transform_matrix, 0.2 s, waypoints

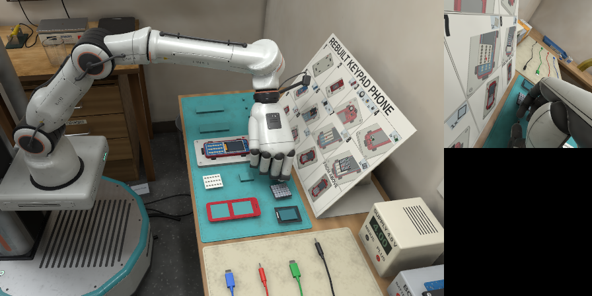R 742 -185 8, 0 0 -100, 12 -99 0, 4, tips 24 48 154, 26 85 156, 9 62 105, -14 57 94, -30 56 85. Base. Camera 564 -819 704, 4 72 -69, 100 -3 2
matrix: 0.993 0.116 0.002 0.742 0.116 -0.993 -0.002 -0.185 0.002 0.002 -1.000 0.008; gripper: 0.004; thumb: 0.024 0.048 0.154; index: 0.026 0.085 0.156; middle: 0.009 0.062 0.105; ring: -0.014 0.057 0.094; little: -0.030 0.056 0.085
base: 0.000 0.000 0.000

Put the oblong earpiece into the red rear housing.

matrix: 0.993 0.117 0.006 0.743 0.117 -0.993 -0.002 -0.186 0.006 0.003 -1.000 0.006; gripper: 0.000; thumb: 0.024 0.054 0.154; index: 0.026 0.079 0.156; middle: 0.009 0.061 0.106; little: -0.030 0.055 0.083
